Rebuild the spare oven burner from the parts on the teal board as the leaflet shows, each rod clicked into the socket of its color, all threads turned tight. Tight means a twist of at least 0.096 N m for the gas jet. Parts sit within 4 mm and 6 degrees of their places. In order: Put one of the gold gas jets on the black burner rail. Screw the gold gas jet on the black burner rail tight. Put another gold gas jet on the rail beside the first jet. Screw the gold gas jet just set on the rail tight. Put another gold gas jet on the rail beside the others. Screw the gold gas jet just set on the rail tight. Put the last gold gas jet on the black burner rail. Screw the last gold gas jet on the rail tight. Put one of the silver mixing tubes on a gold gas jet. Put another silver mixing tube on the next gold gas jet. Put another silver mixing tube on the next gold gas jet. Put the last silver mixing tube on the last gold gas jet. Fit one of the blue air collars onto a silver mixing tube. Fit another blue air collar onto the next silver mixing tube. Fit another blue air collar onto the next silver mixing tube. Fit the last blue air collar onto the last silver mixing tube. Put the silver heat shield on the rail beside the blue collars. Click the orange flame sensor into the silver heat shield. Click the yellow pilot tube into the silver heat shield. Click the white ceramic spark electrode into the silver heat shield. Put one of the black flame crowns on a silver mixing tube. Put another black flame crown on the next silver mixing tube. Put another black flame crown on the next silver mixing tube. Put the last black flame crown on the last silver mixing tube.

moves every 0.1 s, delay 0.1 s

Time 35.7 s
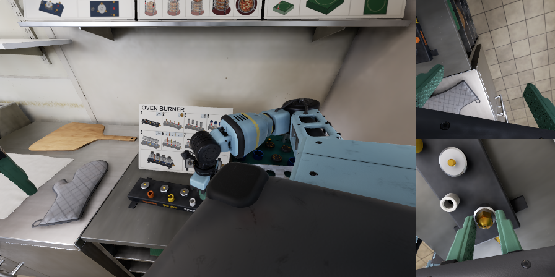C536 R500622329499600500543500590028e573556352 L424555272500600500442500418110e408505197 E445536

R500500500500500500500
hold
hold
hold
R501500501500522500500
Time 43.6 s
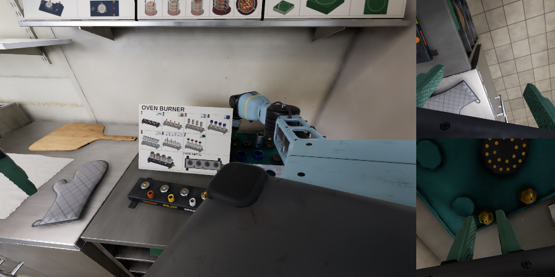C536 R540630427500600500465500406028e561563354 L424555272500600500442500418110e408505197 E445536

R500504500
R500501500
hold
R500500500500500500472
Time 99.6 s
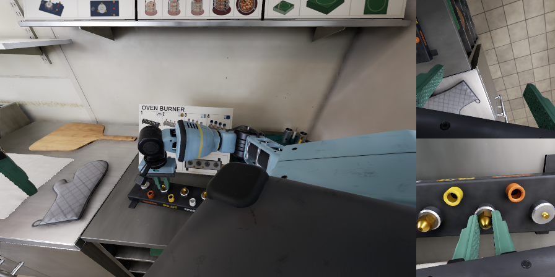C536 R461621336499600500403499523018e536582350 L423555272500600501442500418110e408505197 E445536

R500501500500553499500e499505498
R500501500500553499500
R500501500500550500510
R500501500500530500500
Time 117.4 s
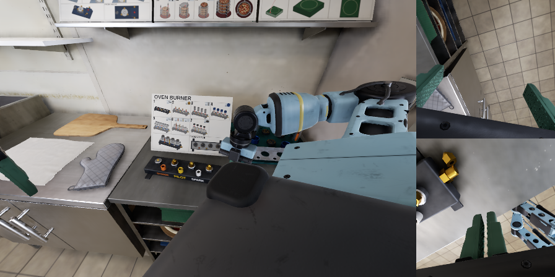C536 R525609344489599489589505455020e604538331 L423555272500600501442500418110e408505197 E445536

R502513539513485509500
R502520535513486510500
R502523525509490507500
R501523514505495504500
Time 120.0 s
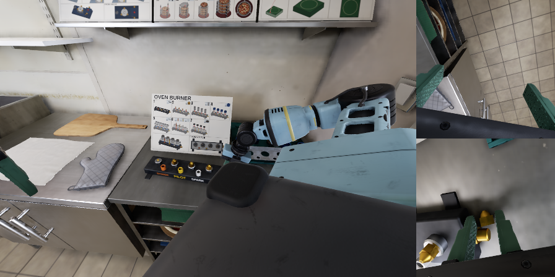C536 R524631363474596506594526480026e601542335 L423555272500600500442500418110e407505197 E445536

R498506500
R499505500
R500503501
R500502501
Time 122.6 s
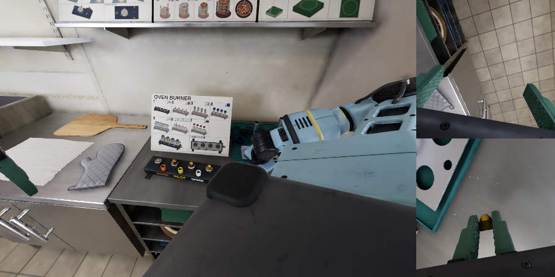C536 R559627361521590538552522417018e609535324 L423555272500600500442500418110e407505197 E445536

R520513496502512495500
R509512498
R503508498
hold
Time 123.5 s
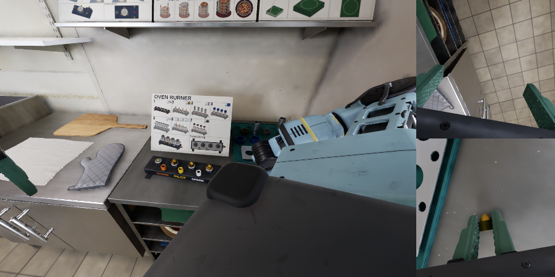C536 R566632360532588536540522411018e608537327 L423555272500600500442500418110e408505197 E445536

R500503500
R501503500
R500502500
hold
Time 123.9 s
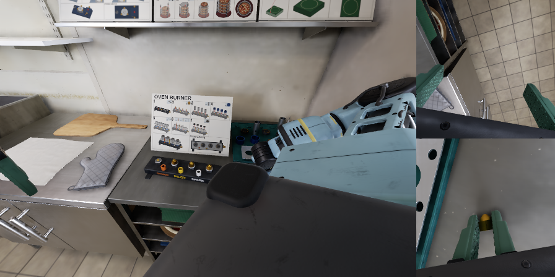C536 R566633360532588536540522411018e607537327 L423555272500600500442500418110e408505197 E445536

R500500500
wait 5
R500500500500500500518
hold
hold
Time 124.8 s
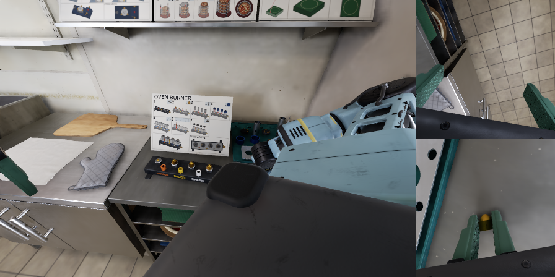C536 R566633360532587536541522411032e607537327 L423555272500600500442500418110e408505197 E445536

hold
R501499498
R501491498
R500483500498500502500
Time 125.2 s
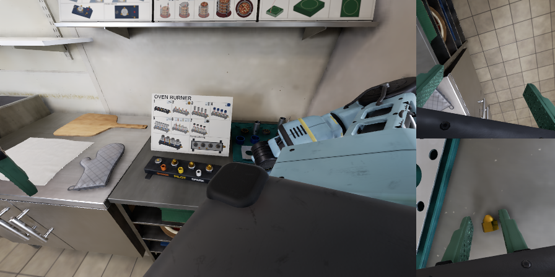C536 R566631360532588536540521411036e608536326 L423555272500600500442500418110e408505197 E445536

R498484499491498513500
R497489498485496524500e522478460
R497492498483496528500e521486461
R497494499483496528500e520505466
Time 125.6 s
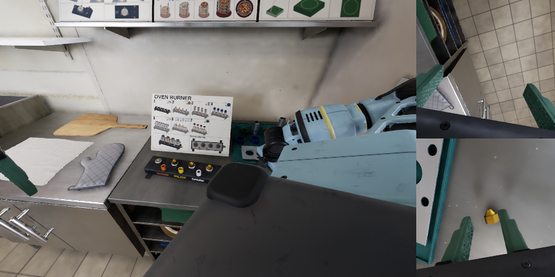C536 R565626359505598519539515409036e615529313 L423555272500600501442500418110e408505197 E445536

R498496501483496528500e521525471
R498497500483496528500e516533481
R498497499482496528500
R499499498479495529500
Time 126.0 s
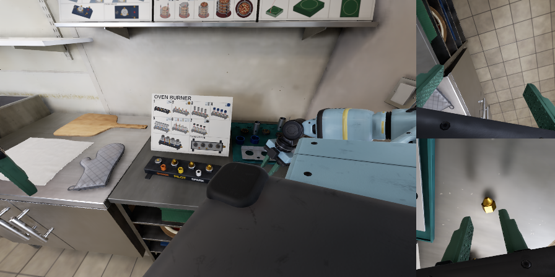C536 R564625359463593492540508409036e622541304 L423555272500600501442500418110e407505197 E445536

R499499499479495529500
R499502500484496522500
R500505500491498513500
hold
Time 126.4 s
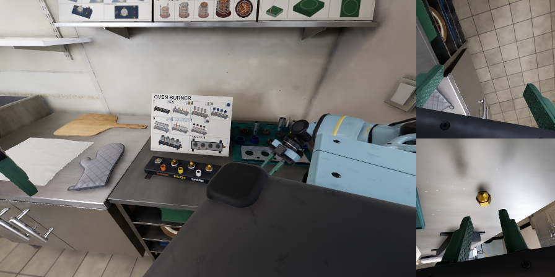C536 R564626358437571469544500410036e620552309 L423555272500600500442500418110e407505197 E445536

R500501500499500501500
hold
hold
R500503499500501500500
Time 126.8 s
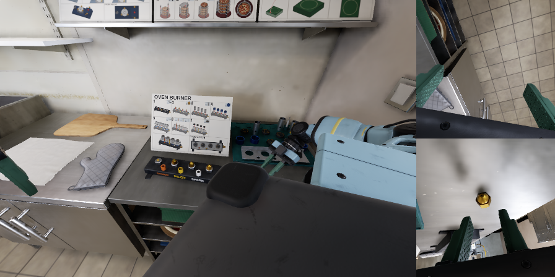C536 R564626358436570468544500410036e620552310 L423555272500600501442500418110e408505197 E445536

R499505497
R499510498500501500500
R500514500
R500514500
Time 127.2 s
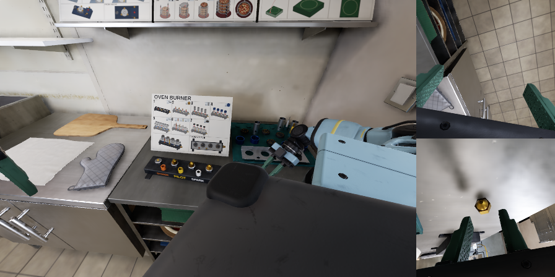C536 R564630358436570469543500410036e620554311 L423555272500600501442500418110e408505197 E445536

R500512500
R500508500
R500504500
hold
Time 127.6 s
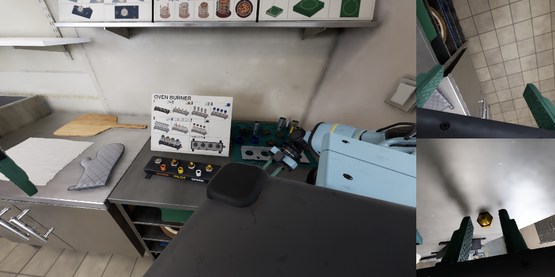C536 R564634358436570469543500410036e619555312 L423555272500600500442500418110e408505197 E445536

hold
R500500500500500500464
hold
hold
hold
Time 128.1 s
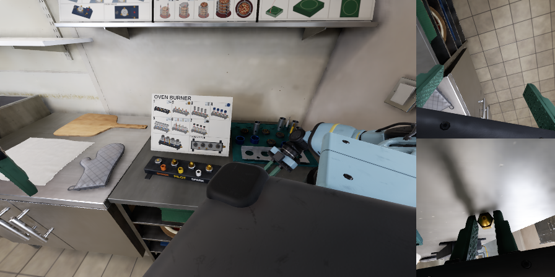C536 R564634358436570469543500410021e619555312 L423555272500600500442500418110e408505197 E445536

hold
hold
R500496500502500497500
R500492500504500492500
R500491499507500485500
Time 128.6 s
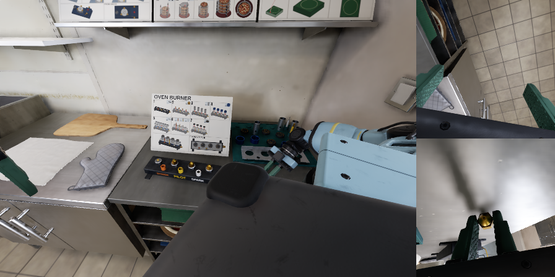C536 R564632358440574471543500410021e620552310 L423555272500600500442500418110e407505197 E445536

R500491499510500479500e502474494
R500491500513500472500e498467499
R500493500515499467500e492464508
R499497500516499466500e486469517
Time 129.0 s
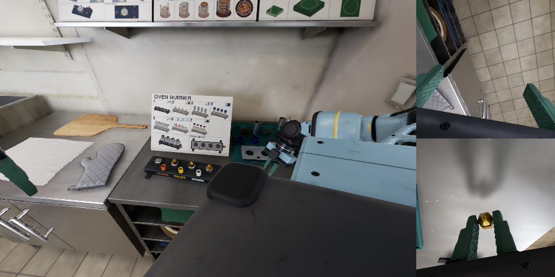C536 R564628357475596487543499410021e619539310 L423555272500600501442500418110e408505197 E445536

R498500500516500466500
R499501500517500465500e477497534
R499503500518500464500
R499506501518500465500
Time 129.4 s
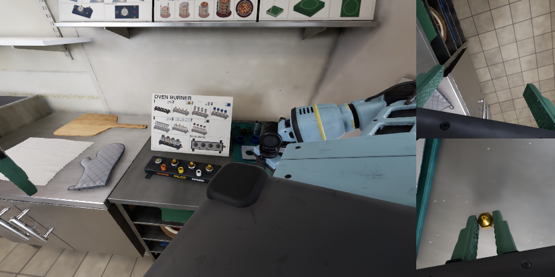C536 R564629357527595513543500410021e609536325 L424555272500600501442500418110e408505197 E445536

R499509501516500467500
R499509501513500473500
R500508500509500481500
R501505500505501490500
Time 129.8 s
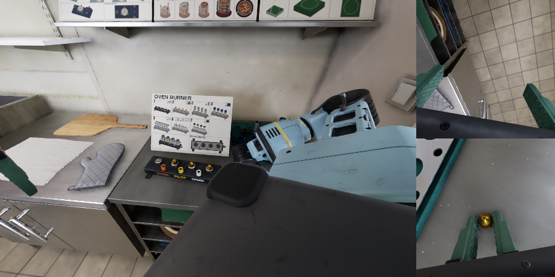C536 R563632357561574530543501410021e594549341 L424555272500600500442500418110e408505197 E445536

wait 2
R500500500
hold
R500501500
R500502500
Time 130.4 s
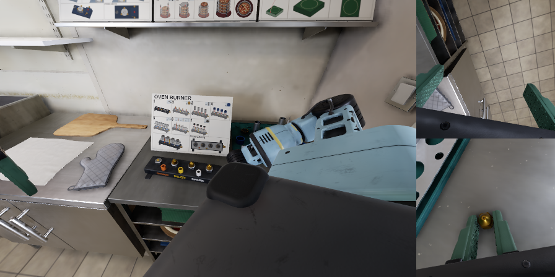C536 R563633357563571531543501410021e593551342 L424555272500600500442500418110e408505197 E445536

R500503500
R500504500
R500500500
hold
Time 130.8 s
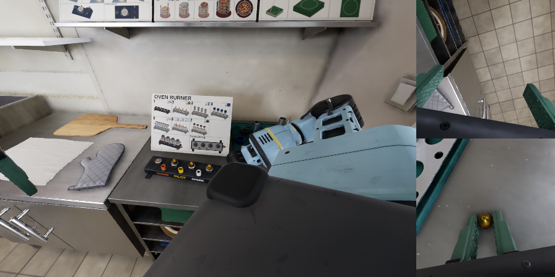C536 R563634358564571531543501410021e592552342 L423555272500600501442500418110e408505197 E445536

hold
hold
hold
hold
R501500500500500500510
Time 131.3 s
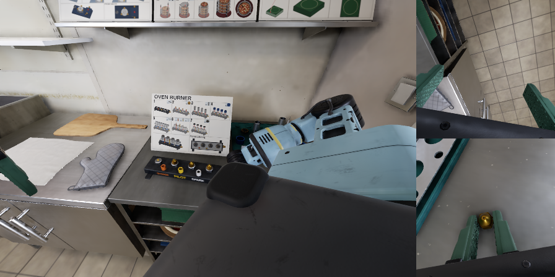C536 R563633357563571531543501410021e592551342 L424555272500600500442500418110e408505197 E445536

hold
hold
hold
R500497500
R500489500
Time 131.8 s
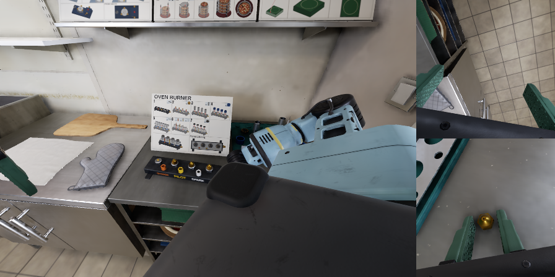C536 R563633357563571531543501410031e593551342 L424555272500600500442500418110e408505197 E445536

R499483500497500506500
R498486499489500521500
R498491498483500533500
R498494498482500538500e542463448
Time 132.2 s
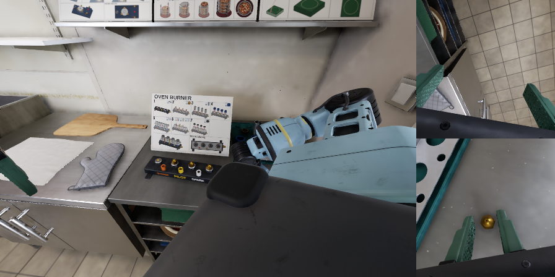C536 R563628357547585522543500410031e604538331 L424555272500600500442500418110e408505197 E445536

R499497500484501536500e534478452
R500502502488501528500
R501505502493500517500
R501503501497500508500
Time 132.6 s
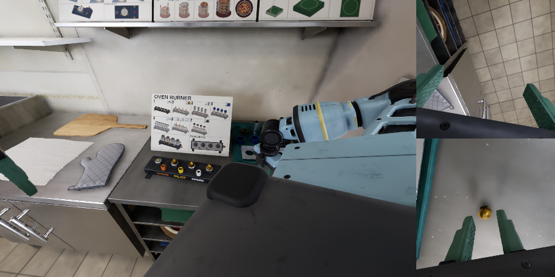C536 R563627357504600502543500409031e614532317 L424555272500600501442500418110e408505197 E445536

hold
R500500500
hold
R500501500500504500500
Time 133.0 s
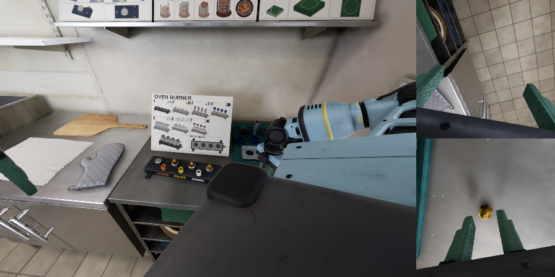C536 R563628357500600500543500410031e614532316 L424555272500600501442500418110e408505197 E445536

R500503500500517500500
R500505500500529500500
R499506500500534500500e500504503
R499505500500530500500e499505503
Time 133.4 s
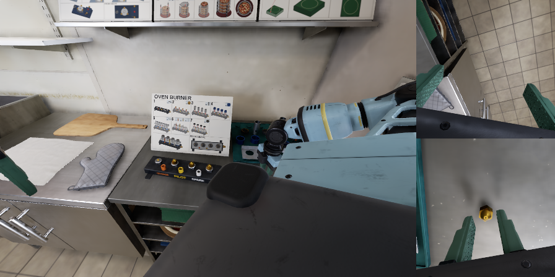C536 R563629357500600500514500401031e614533317 L424555272500600500442500418110e408505197 E445536

R499505500500517500500e499503503
R500507499
R500508500
R501510500
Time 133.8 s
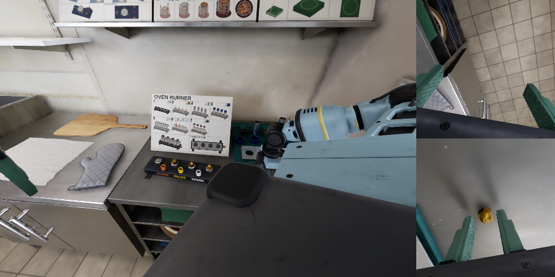C536 R562632357500600500492500400031e613534318 L423555272500600501442500418110e408505197 E445536

R500507500
R500503500500500500469
R500501500
hold
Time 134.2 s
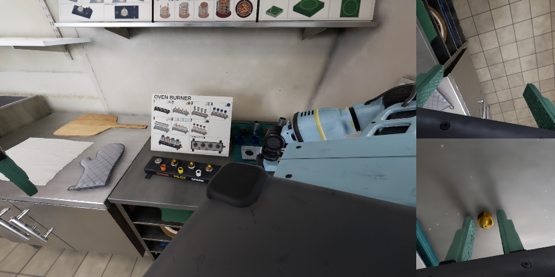C536 R562635357500600500492500400020e613535319 L423555272500600500442500418110e408505197 E445536

hold
hold
hold
R498489500
R495478501500499500500
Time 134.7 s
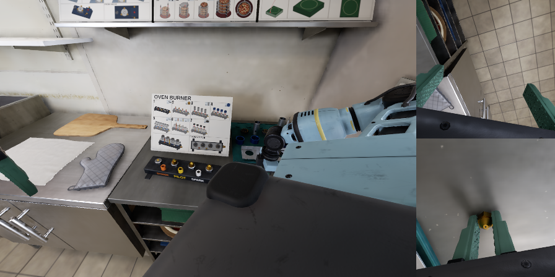C536 R562633357500600500492500400018e613534319 L423555272500600500442500418110e407505197 E445536

R484470502500495500500
R471468504500491500500e497504506
R457471506499487500500e489512519
R447477508499483500500e480518531
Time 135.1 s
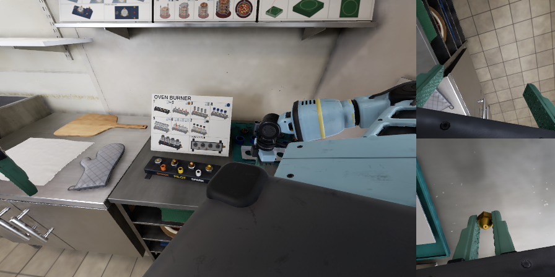C536 R550620359499600500505500400018e611535322 L423555272500600501442500418110e407505197 E445536

R441484509500479500500
R438489509500478500500
R438493508500477500500
R438495509500476500500
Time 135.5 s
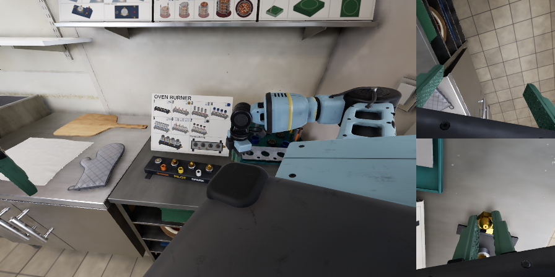C536 R524614362500600500537500407018e596546339 L424555272500600500442500418110e408505197 E445536

R438496509500475500500
R438497508500475501500
R439497508501475501500
R439497509501475500500e440517519
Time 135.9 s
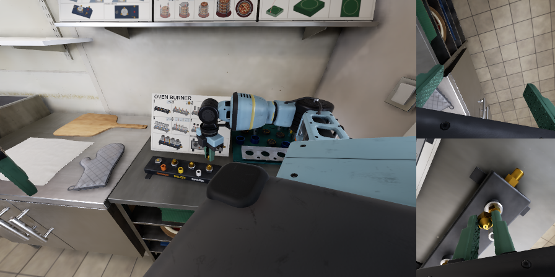C536 R497612366500600500569500428018e573558351 L424555272500600500442500418110e408505197 E445536

R438497509501476500500
R438496509501477501500
R438498509500478501500
R441500508500480500500
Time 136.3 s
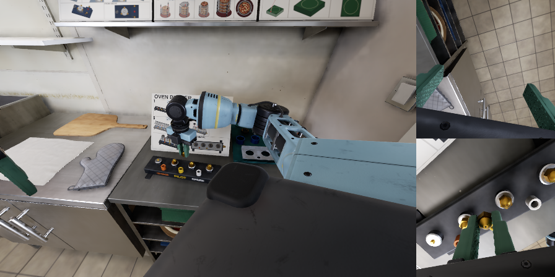C536 R470610370500600500590500457018e546563356 L424555272500600500442500418110e408505197 E445536

R446503508501483500500
R452507507501486501500
R463513506501490501500
R474516505501494501500
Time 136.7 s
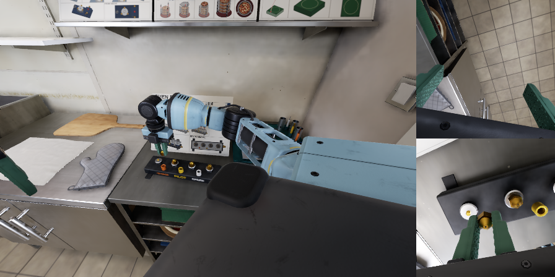C536 R449613373500600500597500477018e523564353 L424555272500600500442500418110e408505197 E445536

R486516503
R495515502
R499509501
R501503500500500500500
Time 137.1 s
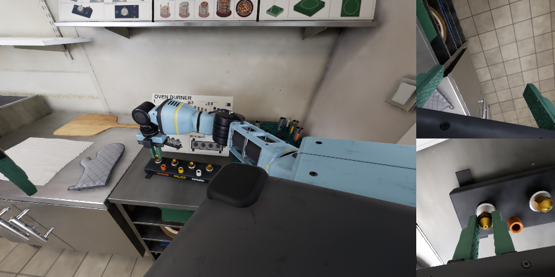C536 R445618374500600500598501479018e519567351 L424555272500600500442500418110e408505197 E445536

hold
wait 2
R501501501
R501502500
R500503500
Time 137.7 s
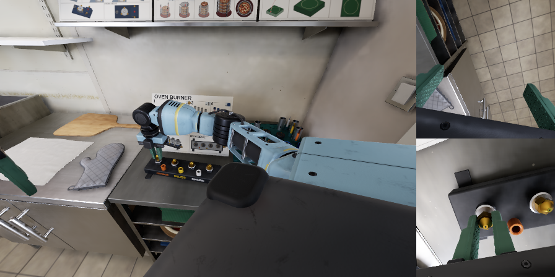C536 R446619374500600500598500479018e519567351 L424555272500600500442500418110e408505197 E445536

R500505500e500498500
R500506500
R501504501
R500500500 L500500500
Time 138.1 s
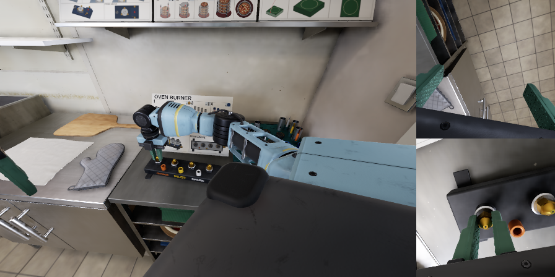C536 R445621374499600500598501480018e519567351 L423555272500600501442500418110e408505197 E445536

hold
hold
hold
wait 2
R501500501500523500500
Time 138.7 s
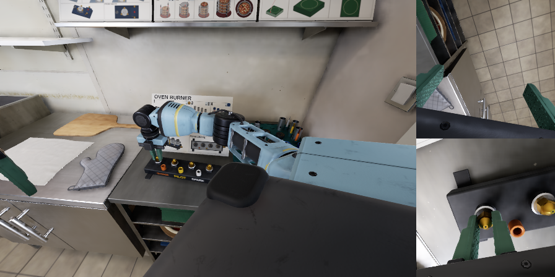C536 R445621374500600500598501479018e519567351 L424555272500600500442500418110e408505197 E445536

R501500501500546500500
R501500501500554500500
R501500501500555500500
R501500500500555499500e499501500
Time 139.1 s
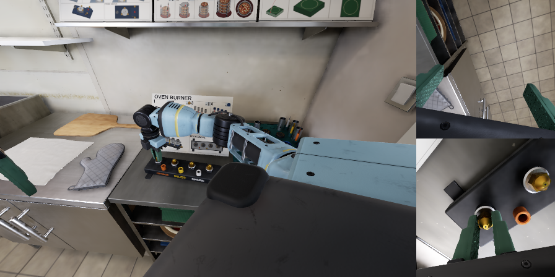C536 R445621374499600500566501425018e519569351 L424555272500600501442500418110e408505197 E445536

R501500500500555499500
R501500500500554500500
R501500500500554499500
R501500500500555499500
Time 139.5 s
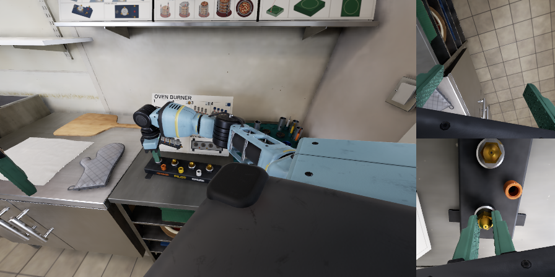C536 R445620374499600500489500401018e519570350 L424554272500600501442500418110e408505197 E445536

R501500500500555500500e500501499
R501500500500555500500
R500500500500555499500
R500500500500554499500
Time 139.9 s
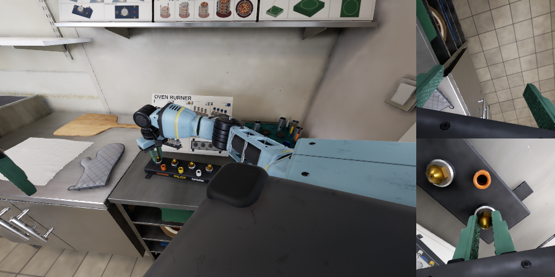C536 R445621374499600500419499442018e519572350 L423555272500600501442500418110e408505197 E445536

R500500500500554500500
R500500500500555500500e500502500
R500500500500555499500
R500500500500554500500
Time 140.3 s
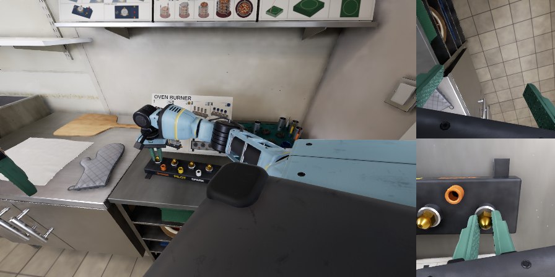C536 R445621374499600500402499520018e518573349 L423555272500600500442500418110e408505197 E445536

R500500500500555500500
R500500500500555499500
R500500500500555499500e498503498
R500500500500554499500
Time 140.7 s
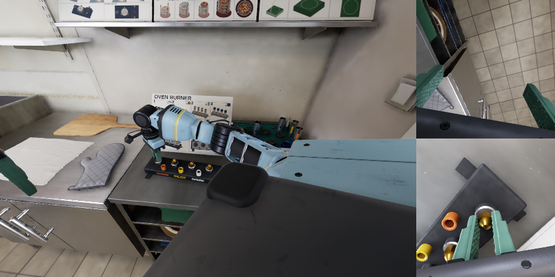C536 R445621374499600500449500586018e518576348 L424555272500600500442500418110e408505197 E445536

R500500501500551500510
R500500501500532500500
hold
hold
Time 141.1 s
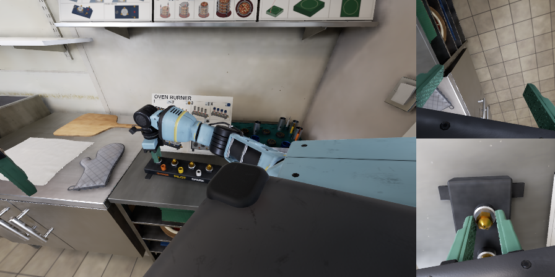C536 R445621374499600500506500600028e517577347 L424555272500600500442500418110e408505197 E445536

R500500499500496499500
R500500499500478500500
R500500500500458500500
R500500500500448500500e502492503
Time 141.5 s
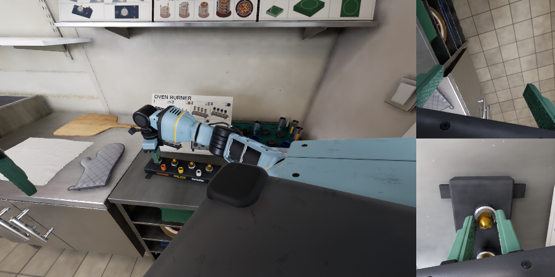C536 R445621374499600500483500598028e518577348 L424555272500600500442500418110e408505197 E445536

R500499500500447500500
R501499500500447500500
R500500500499447500500
R500500500499447500500
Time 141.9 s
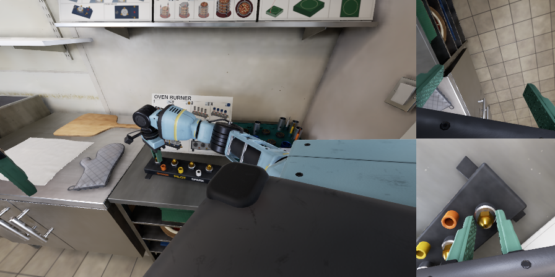C536 R445621374500600500417499556028e518574349 L423555272500600500442500418110e408505197 E445536

R500500499500447500500e502494503
R500500500500447500500
R500500500499447500500
R500500500499447500500
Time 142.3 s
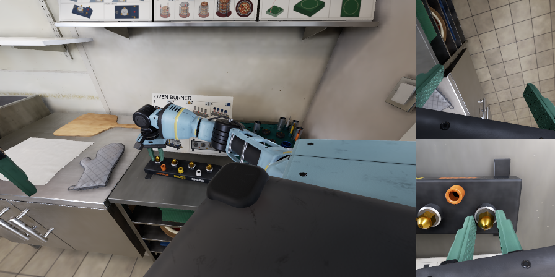C536 R445621374500600500402500479028e518572349 L424555272500600500442500418110e408505197 E445536

R500500500500446501500
R500500500500447501500e502494502
R500500500500447500500
R500499501500447500500
